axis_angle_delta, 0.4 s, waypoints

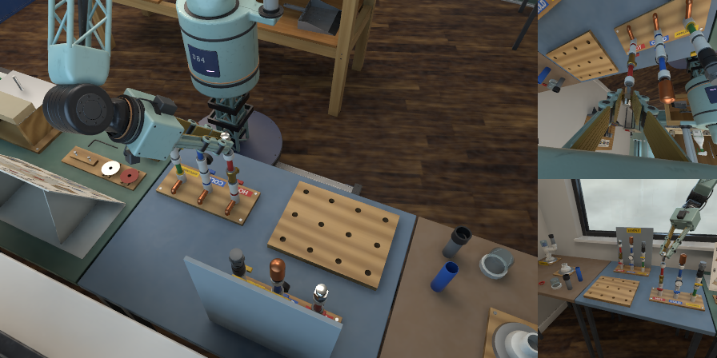R 648 384 280, -62 35 -70, -49 -87 0, 25. Base. Camera 1170 773 977, -54 -27 -80, -42 91 -2

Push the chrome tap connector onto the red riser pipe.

position: -0.1 0.0 -0.3; rotation: -0.30 -0.61 0.73 0.2; gripper: 0.0
base: 0.0 0.0 0.0
